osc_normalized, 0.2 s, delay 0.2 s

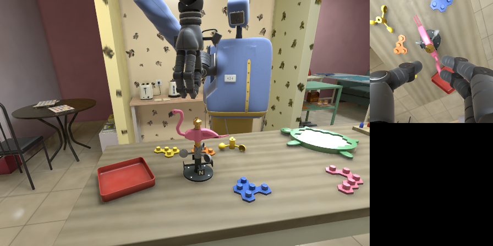R 774 -218 298, 0 0 -100, 97 -26 0, 34, tips 0 -29 176, 15 27 178, -15 27 178. Camera 1355 -154 403, -93 -14 -34, -14 99 -4

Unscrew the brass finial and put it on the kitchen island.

[-0.017, 0.054, -0.052, 0.000, 0.000, 0.000, 0.55, 0.000, 0.000, 0.000, 0.000, 0.000, 0.000, 0.000, 0.000, 0.000]
